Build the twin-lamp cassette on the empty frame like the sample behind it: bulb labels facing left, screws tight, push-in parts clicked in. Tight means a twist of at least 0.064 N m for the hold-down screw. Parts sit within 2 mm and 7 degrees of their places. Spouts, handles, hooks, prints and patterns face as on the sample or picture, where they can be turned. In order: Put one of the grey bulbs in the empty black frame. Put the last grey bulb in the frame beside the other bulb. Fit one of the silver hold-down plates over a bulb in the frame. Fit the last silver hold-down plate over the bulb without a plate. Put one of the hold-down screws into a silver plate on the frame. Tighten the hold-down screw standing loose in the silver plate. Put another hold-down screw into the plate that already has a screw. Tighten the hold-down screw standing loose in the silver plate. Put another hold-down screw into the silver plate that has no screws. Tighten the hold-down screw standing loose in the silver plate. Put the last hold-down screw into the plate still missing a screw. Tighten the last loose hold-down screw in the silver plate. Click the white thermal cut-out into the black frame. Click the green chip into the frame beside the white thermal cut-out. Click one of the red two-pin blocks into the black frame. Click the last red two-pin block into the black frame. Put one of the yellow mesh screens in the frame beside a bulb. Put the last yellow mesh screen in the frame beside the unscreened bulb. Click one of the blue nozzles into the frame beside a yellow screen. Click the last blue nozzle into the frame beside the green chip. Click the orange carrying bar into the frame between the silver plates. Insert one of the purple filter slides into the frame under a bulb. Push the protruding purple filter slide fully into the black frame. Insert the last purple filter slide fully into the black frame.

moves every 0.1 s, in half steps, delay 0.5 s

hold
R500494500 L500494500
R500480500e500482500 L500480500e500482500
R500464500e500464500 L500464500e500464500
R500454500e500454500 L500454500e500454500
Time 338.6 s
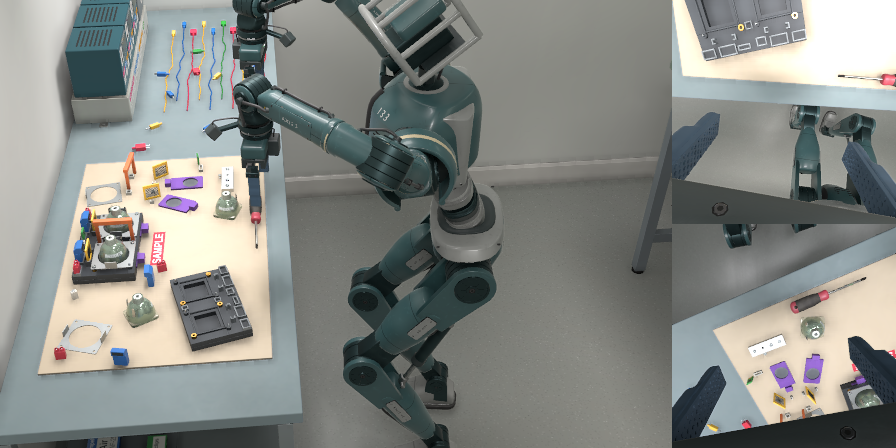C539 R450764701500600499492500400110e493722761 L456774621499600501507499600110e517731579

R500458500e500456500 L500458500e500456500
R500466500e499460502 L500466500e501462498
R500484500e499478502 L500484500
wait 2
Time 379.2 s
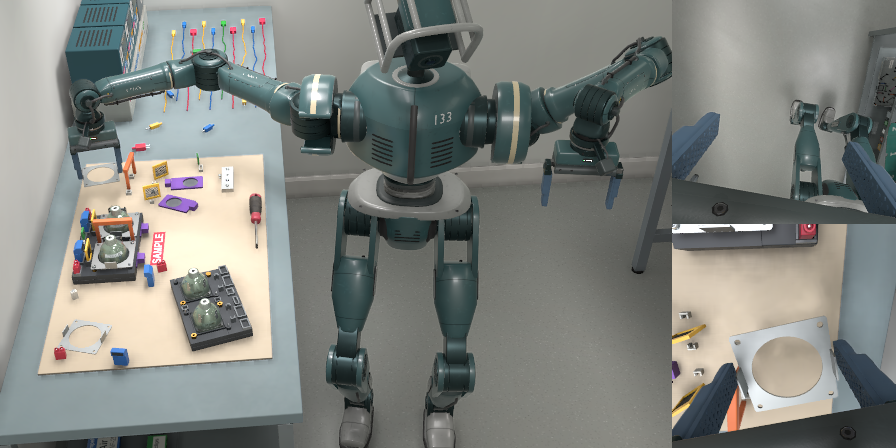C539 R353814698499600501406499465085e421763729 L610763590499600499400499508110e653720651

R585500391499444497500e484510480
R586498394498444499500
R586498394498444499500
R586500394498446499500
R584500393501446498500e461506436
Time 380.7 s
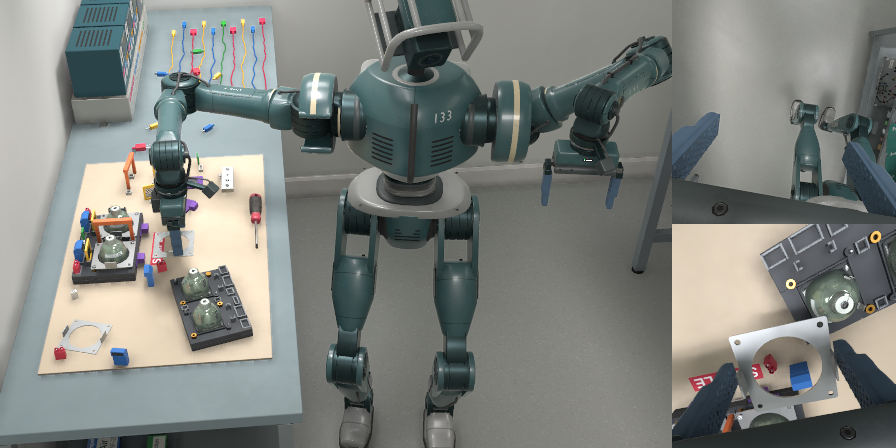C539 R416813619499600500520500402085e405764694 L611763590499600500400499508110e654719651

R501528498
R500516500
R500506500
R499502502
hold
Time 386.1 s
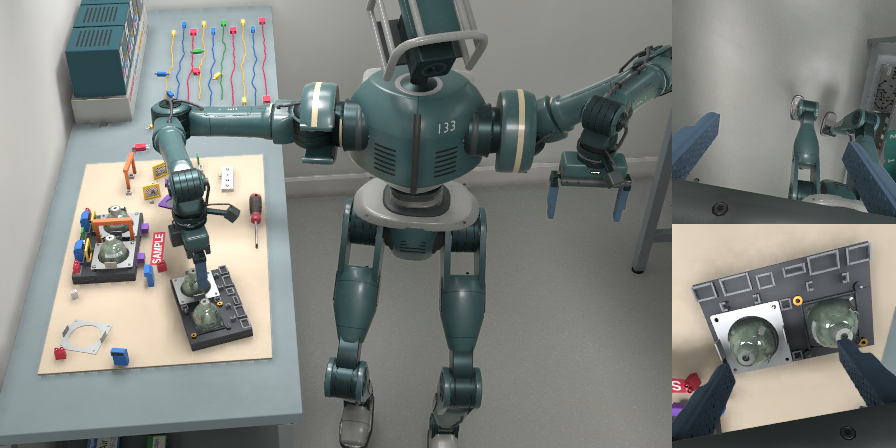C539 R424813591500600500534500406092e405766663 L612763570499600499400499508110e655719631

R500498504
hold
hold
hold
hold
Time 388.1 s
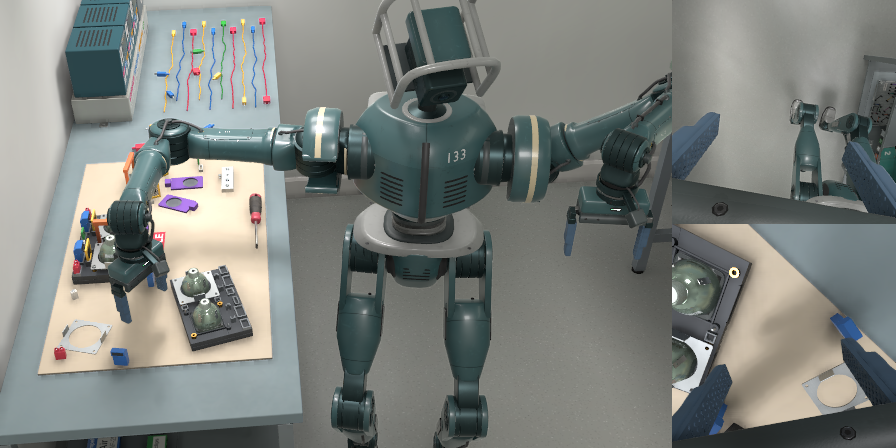C539 R394813577500600500433500426098e407765650 L614763553499600499400499508110e657719614

R447552506499554502500
R467534503499532502500
R484516500499514502500
hold
hold
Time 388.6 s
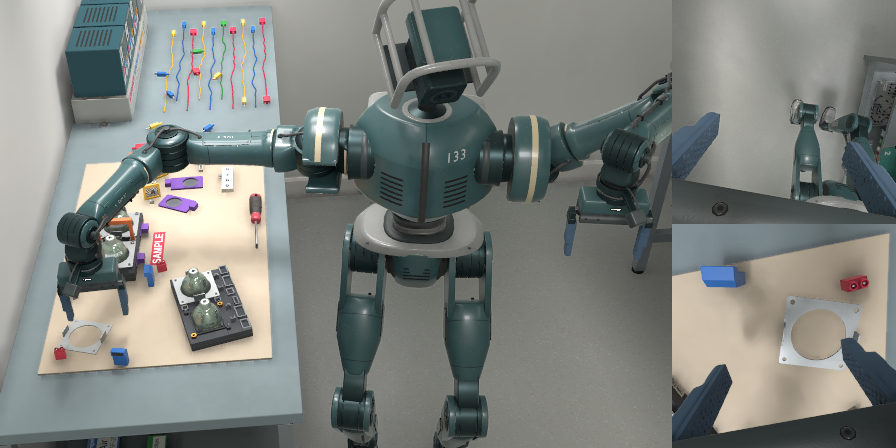C539 R370827580501600500400501501098e407767644 L614763553499600499400499508110e657719614

hold
R501504498502500501500
R501512498
R500520500
R500526500
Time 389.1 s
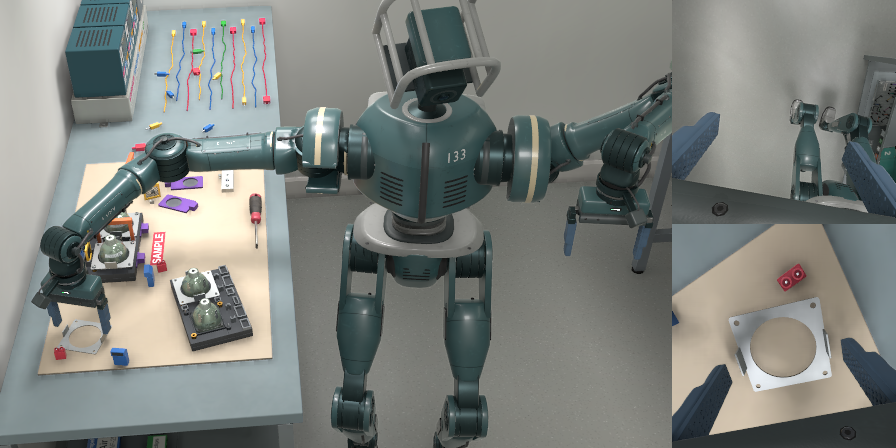C539 R364833581500600500402500522098e407769641 L614763553499600499400499508110e657719614

R500522500
R503516499
hold
R500502500
hold
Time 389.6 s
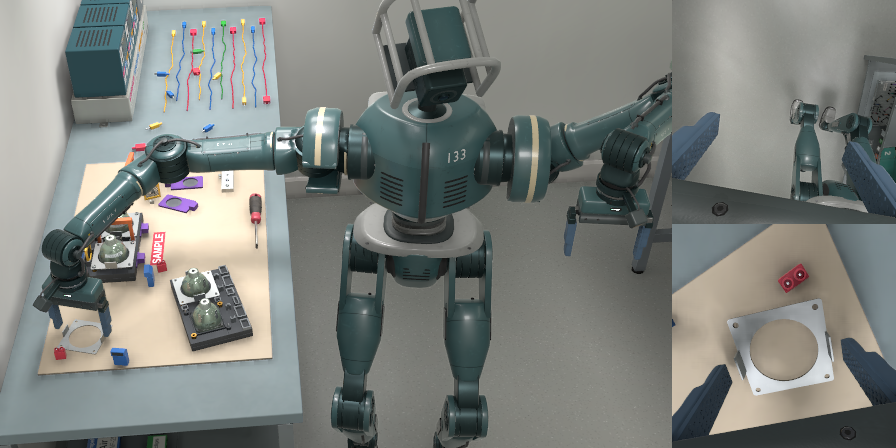C539 R364836581499600500402499522098e407769640 L614763553499600499400499508110e657719614

R500500500500500500483
hold
R500500500
hold
hold
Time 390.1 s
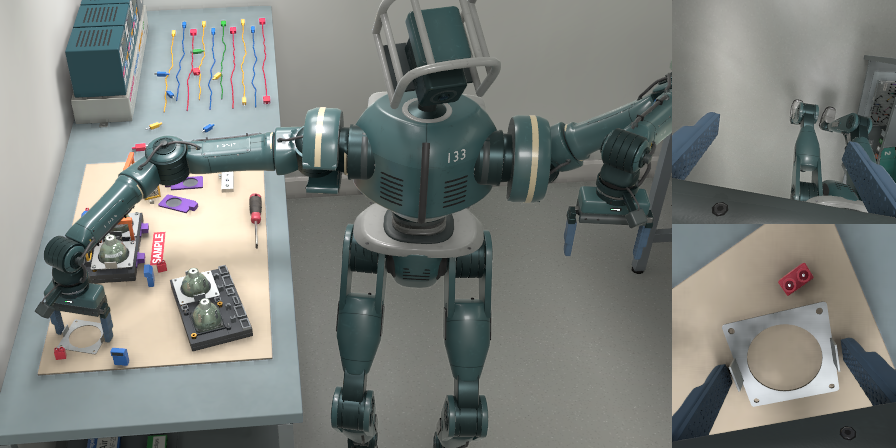C539 R364839580499600500402499522098e407770640 L614763553499600499400499508110e657719614

hold
R500500500500500500495
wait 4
R500486500
R502468501
R509440500500492500500
R520420501500482500500
R538416505500462500500
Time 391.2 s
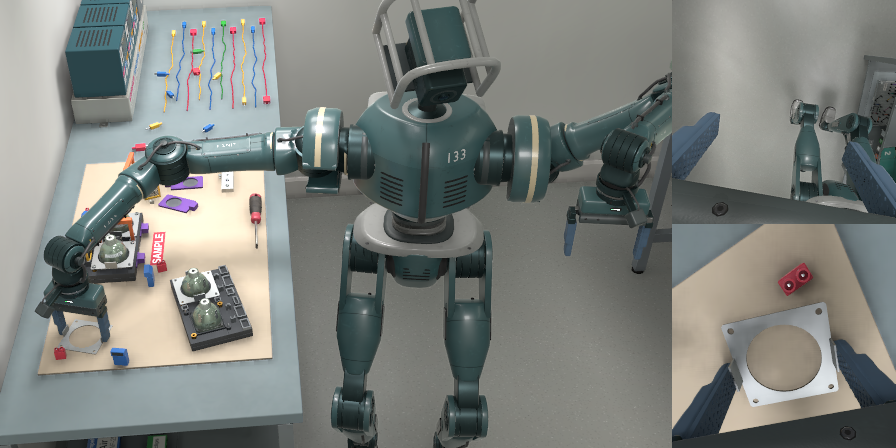C539 R364838580499600500402499522085e407770640 L614763553499600499400499508110e657719614

R558426506501444498500
R579450508501424498500
R593474509501412498500e502490544
R599492510501406498500e502496542
R600500508501402498500e503498533
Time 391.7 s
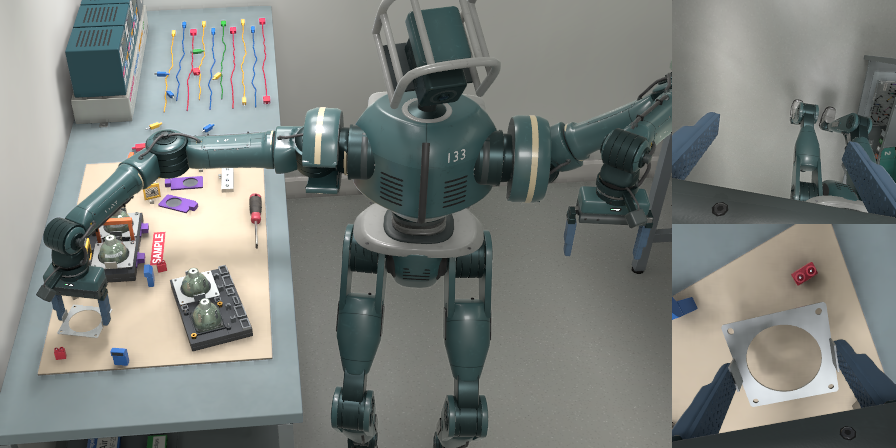C539 R369821581499600500400499503085e407766645 L614763553499600499400499508110e657719614

R600502508499402497500e505496530
R603502507499404497500e504496522
R603500507501404498500e502498513
R600500508501404498500e501500507
R593500509501408498500
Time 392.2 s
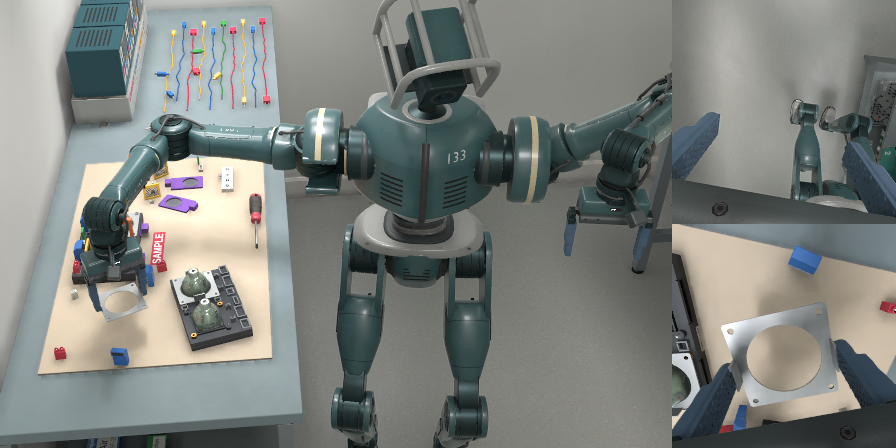C539 R391816583499600500423499437085e408764656 L614763553499600499400499508110e657719614

R586502509501418498500
R570508505501436498500
R550516504500454500500
R526528502500474500500
R511538501
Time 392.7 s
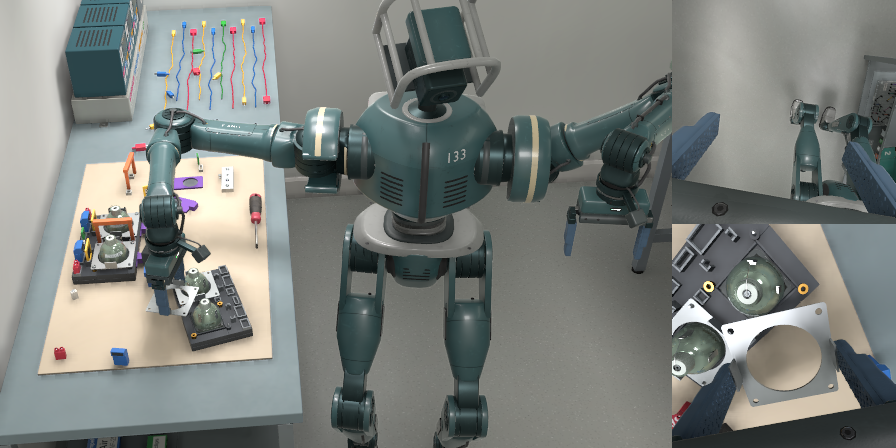C539 R417816585499600500497500400085e408763659 L614763553499600499400499508110e657719614

R503544499501498498500
R498540499
R498530499
R500518500
R500508500
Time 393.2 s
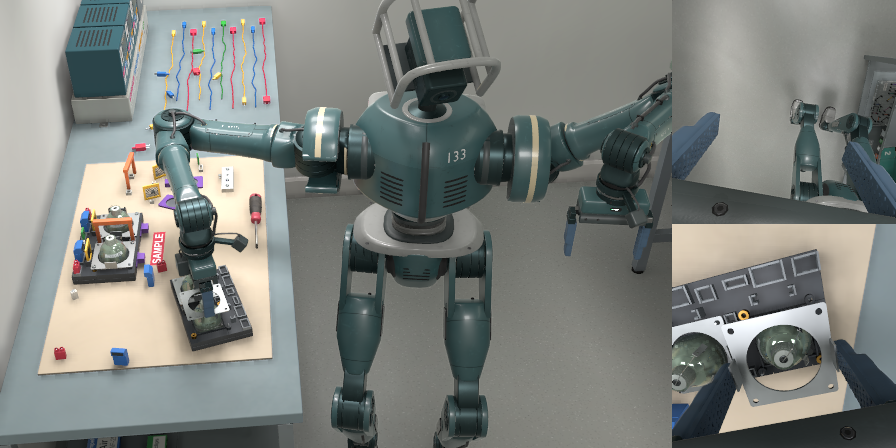C539 R428823586500600500533500406085e408763658 L614763553499600499400499508110e657719614

hold
hold
hold
R500504500
R500508500
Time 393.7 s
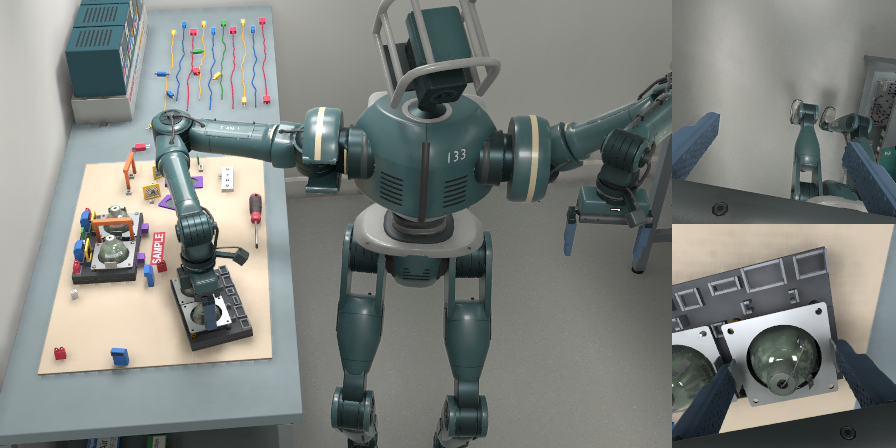C539 R428828586500600500534500406085e408763657 L614763553499600499400499508110e657719614

R502512501
R500512500
R500510500
R500510500
hold
R500504500500500500500
R500504500
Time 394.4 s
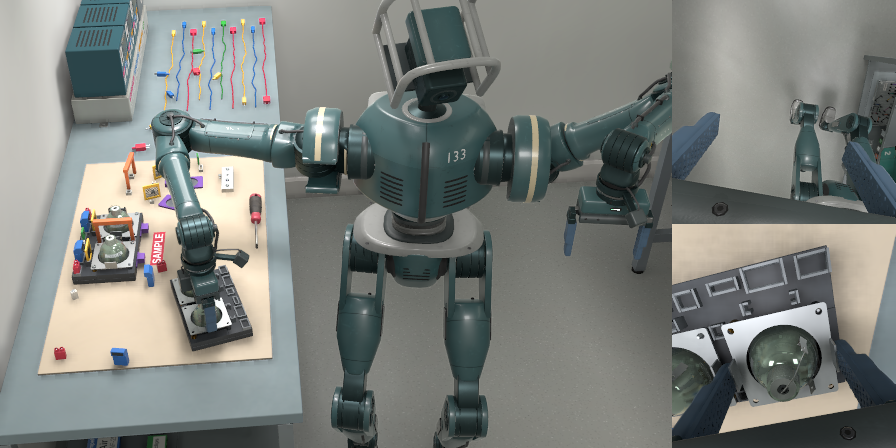C539 R428830586500600501534500406085e408763657 L614763553499600499400499508110e657719614

hold
R500500500
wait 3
R500500500500500500510
R500500500500500500507
hold
hold
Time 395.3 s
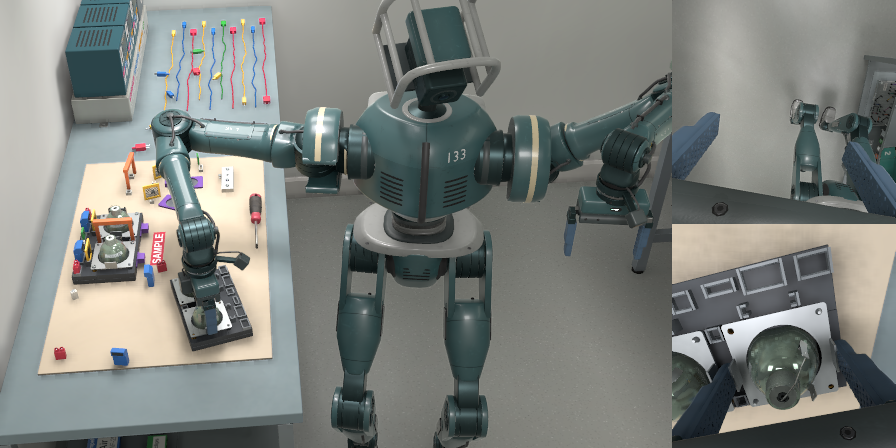C539 R428831586500600500534500406085e408763657 L614763553499600499400499508110e657719614

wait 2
R500494500
R499484502
R499462502
R500442500
R502432501
R502436501
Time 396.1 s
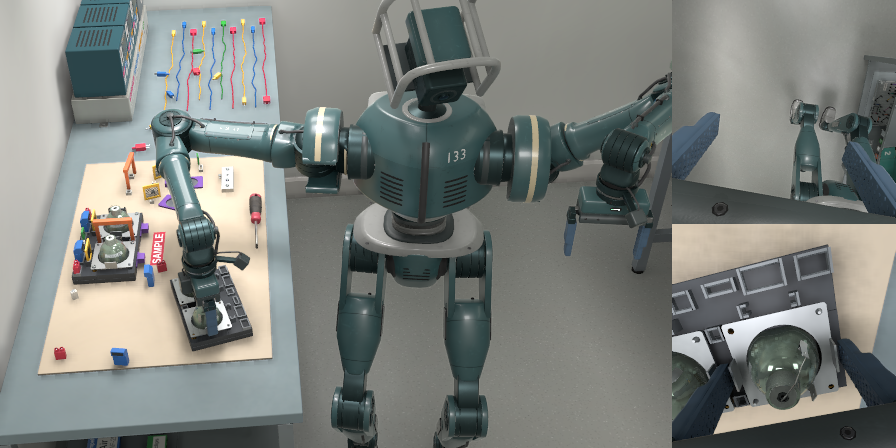C539 R428831586500600500533500406092e408763657 L614763553499600499400499508110e657719614

R500452500
R498470499
R500486500
hold
hold
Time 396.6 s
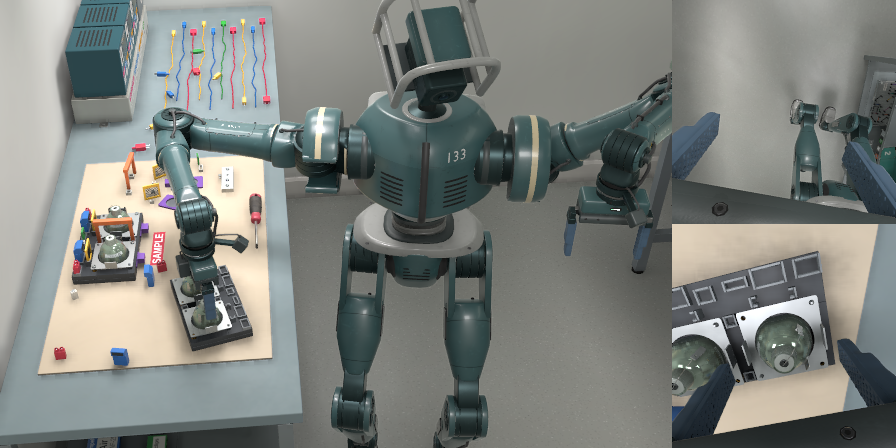C539 R428817586500600500534500406092e408763658 L614763553499600499400499508110e657719614

hold
B500501497
B499504487
B499508473
B499513458
B499517445
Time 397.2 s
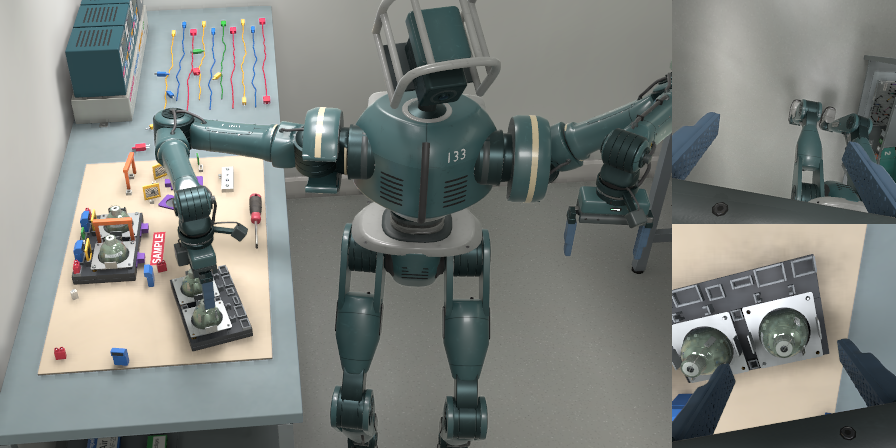C539 R428813586500600500533500406092e408763658 L614763553499600499400499508110e657719614

B498520435
B498521428
B498523423
B498523423
B498523425
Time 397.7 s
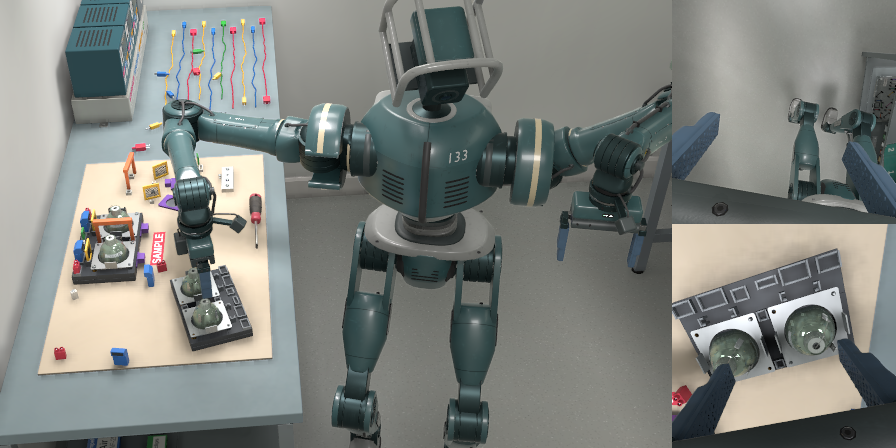C539 R426813602500600500521500402092e415763673 L606763544499600500402499521110e657719601

B499521429
B499519437
B499515448
B498512461
B499507475
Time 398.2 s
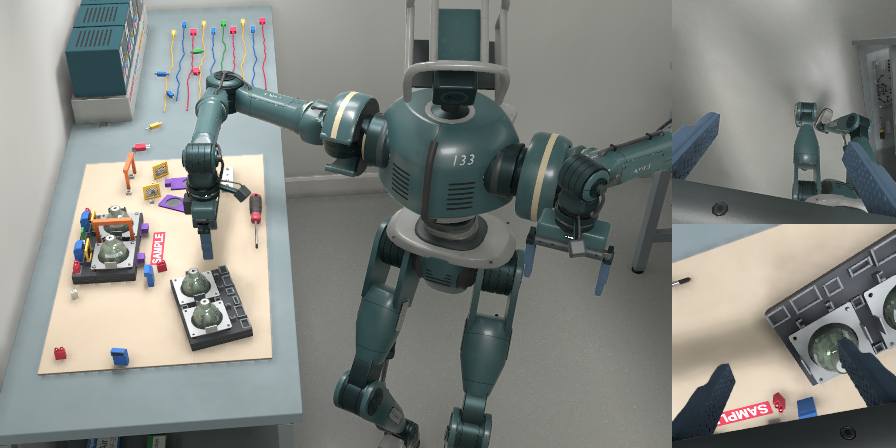C539 R428813631500600500496500400092e437763706 L589763531499600500410499544110e651719572

B499503489
hold
hold
hold
hold
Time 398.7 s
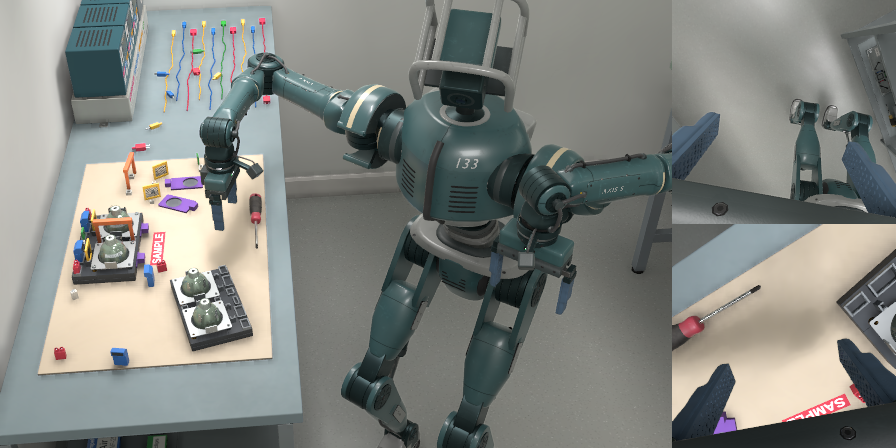C539 R434813651500600500479500402092e455763723 L575763525499600500419499559110e643719554

hold
R499500511500504500500
R497500528500510500460
R494500554500520500460
R489500576500528500460
R487500602500538500460
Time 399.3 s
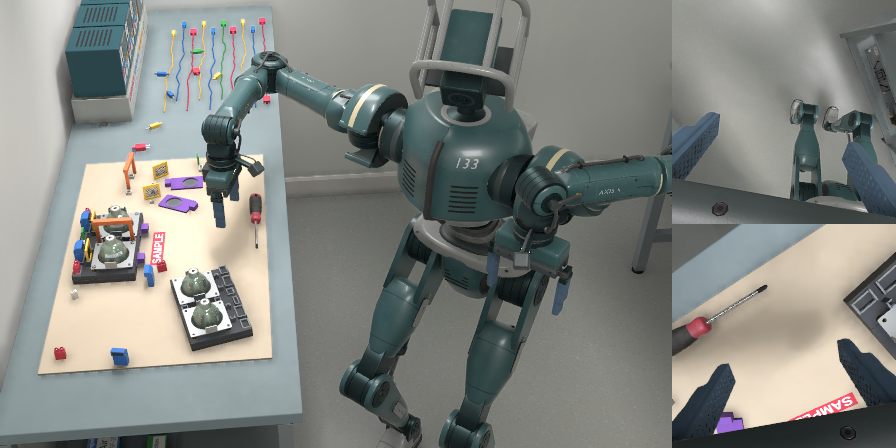C539 R434813651500600500479500402092e455763723 L575763525499600500420499559110e643719554

R483500620500544500460
R482500631500548500460e593484554
R483502634500550500466e591494546
R484512632500550500500
R482524631500548500500
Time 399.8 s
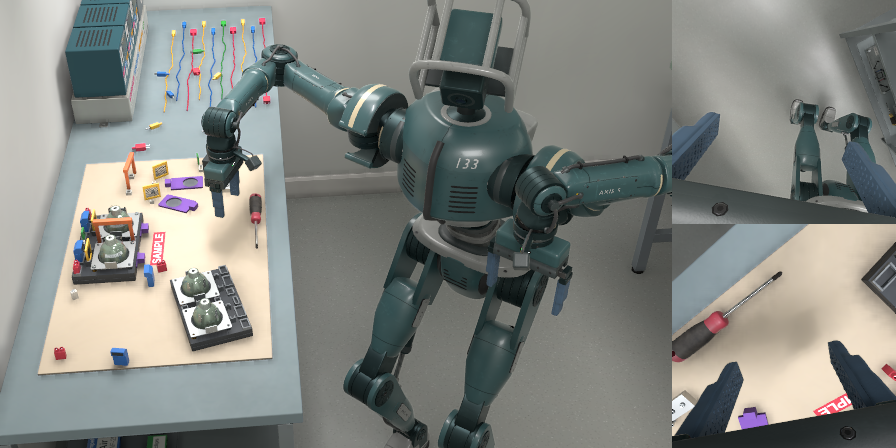C539 R432813667500600500460500409064e467759733 L574763525499600500420499559110e643719554

R481546633503548499500
R483562629503548499500e541508513
R485572612502542501500e525518509
R488570591500534500500e515518506
R491552563502524501500e505516503
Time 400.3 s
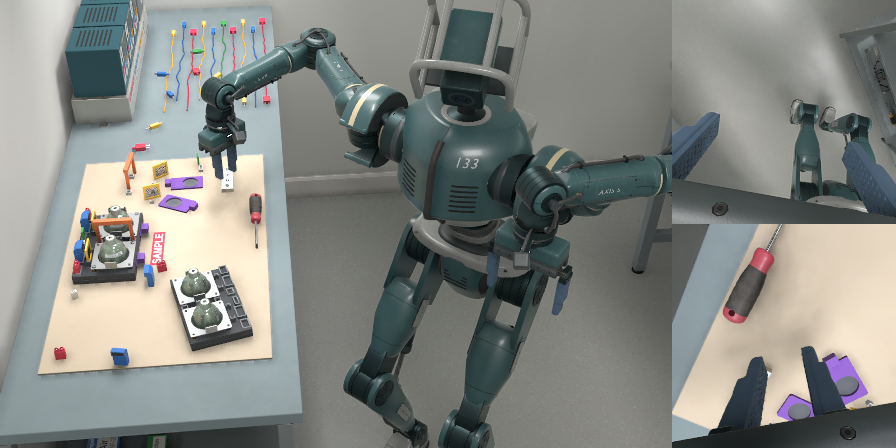C539 R428815701500600499424499435021e489756744 L575763525499600500420499559110e643719554

R494532540502514501500e502508501
R498514517
R500506504500502500500
hold
hold
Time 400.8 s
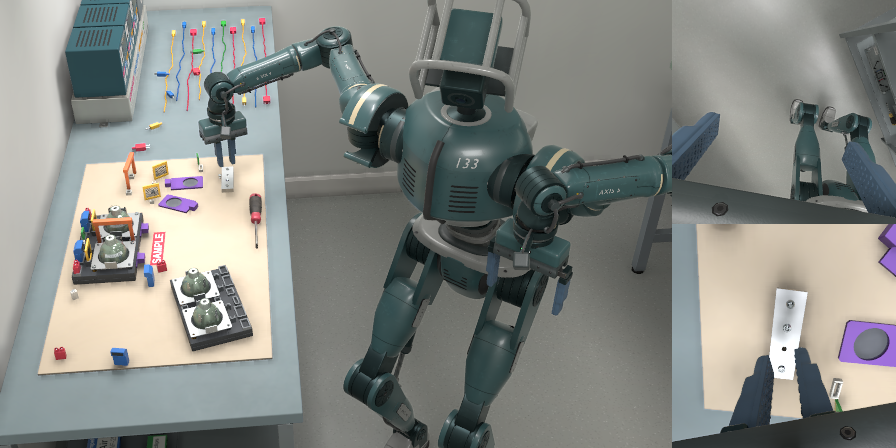C539 R425832728500600500407500464021e495760746 L574763525499600500420499559110e643719554

hold
hold
R499498497
hold
R498500499
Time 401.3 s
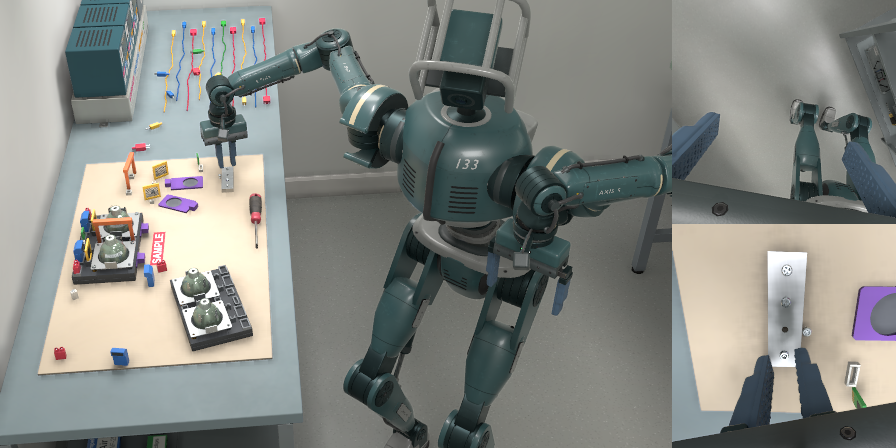C539 R424834730500600500406500467021e495760746 L575763525499600500420499559110e643719554

hold
hold
R502506501
R502512501
R502514501
R500514500
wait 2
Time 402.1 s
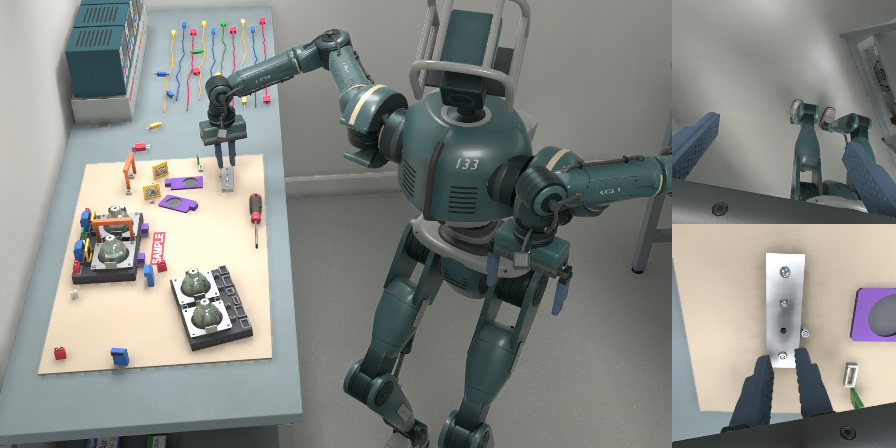C539 R424833730500600500406500467021e495760746 L575763525499600500420499559110e643719554

R500500500
hold
hold
hold
R500500500500500500486
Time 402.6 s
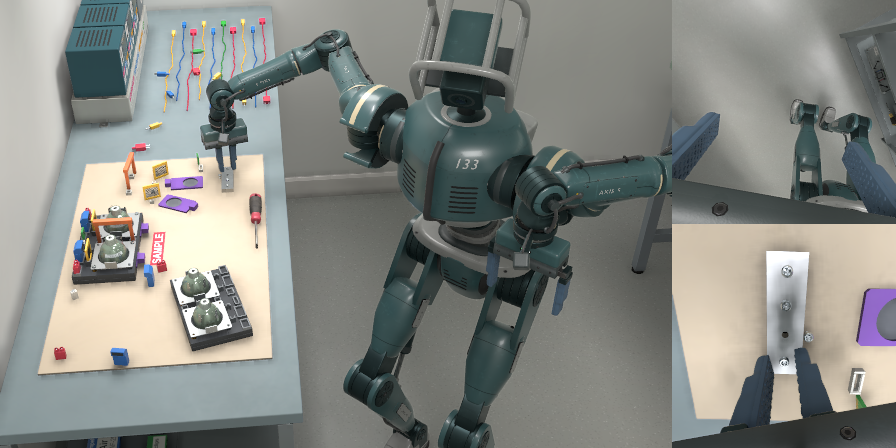C539 R424836730500600500406500467021e494760746 L575763525499600500420499559110e643719554

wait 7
R499486497
R499468493500498500500
R500444475500492500500e504488500
R501430455500484500500e503486499
R500440428500474500500e488488496
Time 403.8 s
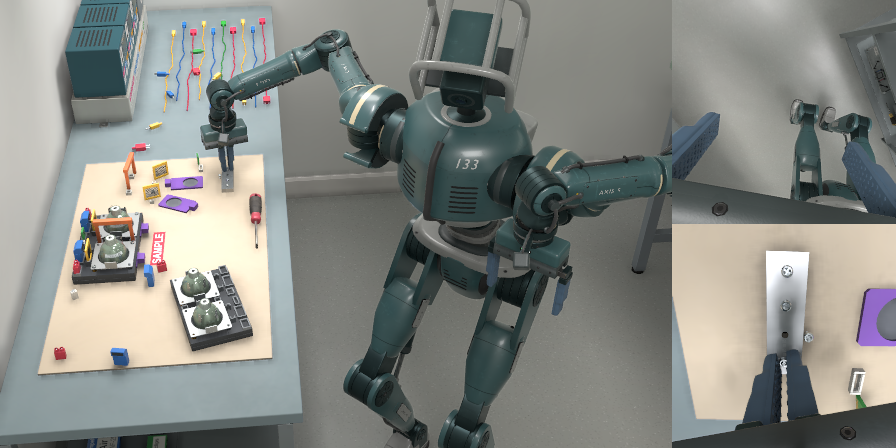C539 R424836730500600500406500467007e494760746 L575763525499600500420499559110e643719554

R501464405501466498500e472492492
R499484386501460498500e453498486
R500496373500456500500e441508482
R501498371498456499500
R500500368498454499500
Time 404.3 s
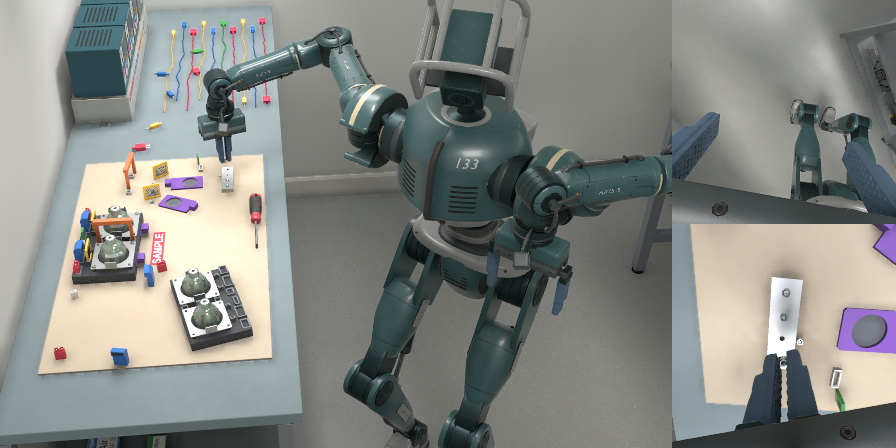C539 R424823721499600500410500457007e494757745 L575763525499600500420499559110e643719554

R501502371500456500500
R500502368500454500500
R502500369498454499500
R501502371498456499500
R501508371500456500500
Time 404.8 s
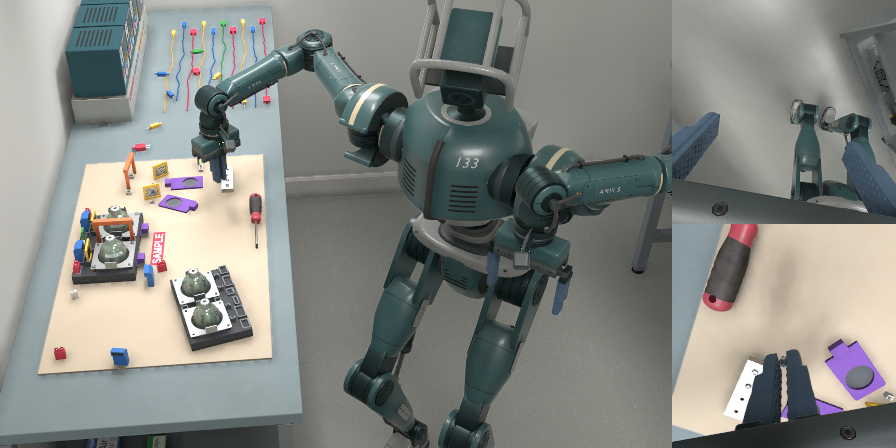C539 R424821686500600501436500423007e478758740 L575763525499600500420499559110e643719554

R501514371500456500500
R501520371498456499500
R500524377497458501500
R500524394499462502500
R501522412499468502500
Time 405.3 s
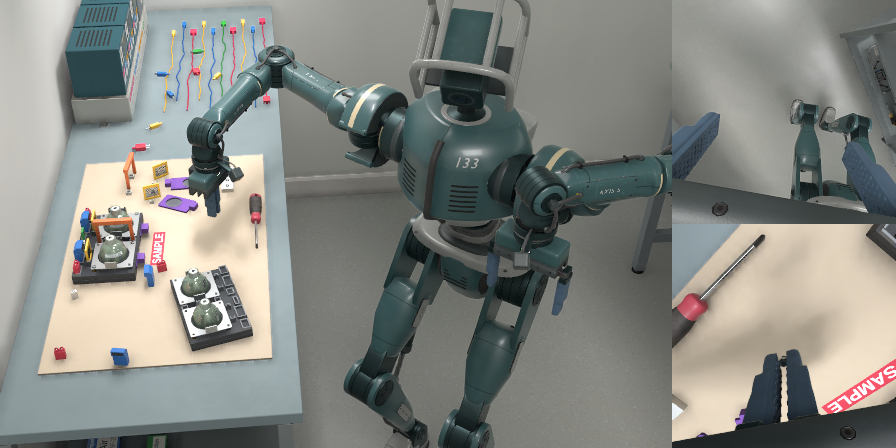C539 R424823652500600501471501404007e455763723 L575763525499600500420499559110e643719554

R502514442500480500500
R501510464498488499500
R500504484
hold
hold
